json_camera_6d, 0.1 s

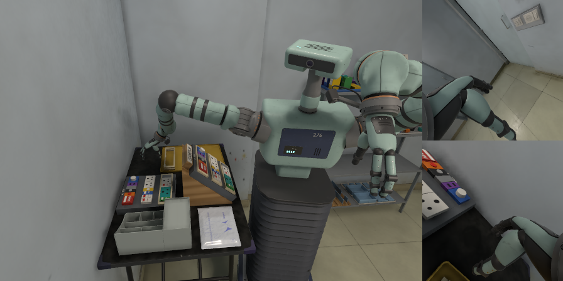R -319 91 1314, -1 88 47, -99 5 -10, 69, tips 12 -2 104, 17 80 106, 3 80 105. L 299 66 476, -1 88 47, 12 -47 88, 81, tips 13 10 103, 18 -89 104, 3 -90 105. Base. Camera 783, 1 -88 -47
{"right": {"position": [-0.319, 0.091, 1.314], "rotation": [0.114, 0.468, -0.876, -0.993, 0.049, -0.104], "gripper": 0.069, "thumb": [0.012, -0.002, 0.104], "index": [0.017, 0.080, 0.106], "middle": [0.003, 0.080, 0.105]}, "left": {"position": [0.299, 0.066, 0.476], "rotation": [-0.992, -0.066, 0.104, 0.123, -0.468, 0.875], "gripper": 0.081, "thumb": [0.013, 0.010, 0.103], "index": [0.018, -0.089, 0.104], "middle": [0.003, -0.090, 0.105]}, "base": [0.000, 0.000, 0.000]}

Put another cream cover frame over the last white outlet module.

{"right": {"position": [-0.291, 0.068, 1.357], "rotation": [0.118, 0.468, -0.876, -0.993, 0.047, -0.109], "gripper": 0.070, "thumb": [0.012, -0.002, 0.104], "index": [0.017, 0.080, 0.105], "middle": [0.003, 0.081, 0.105]}, "left": {"position": [0.299, 0.066, 0.476], "rotation": [-0.992, -0.065, 0.104, 0.122, -0.469, 0.875], "gripper": 0.081, "thumb": [0.013, 0.010, 0.103], "index": [0.018, -0.089, 0.104], "middle": [0.003, -0.090, 0.105]}, "base": [0.000, 0.000, 0.000]}
